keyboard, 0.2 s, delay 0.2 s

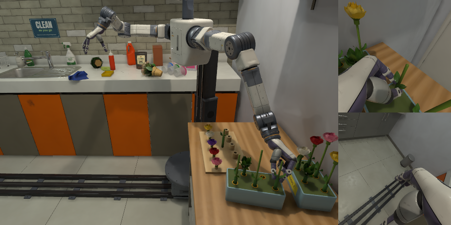R -446 230 1307, 0 100 0, -92 0 -39, 96, tips 15 -12 123, 21 106 124, 4 106 125, -13 107 122, -28 104 102. L 374 551 567, -42 70 -58, -84 -6 55, 0, tips 16 -36 125, 16 -58 126, 7 -45 65, -10 -42 58, -21 -41 53. Camera 670, -1 45 89, 100 2 0

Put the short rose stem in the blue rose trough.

L> f5 x1
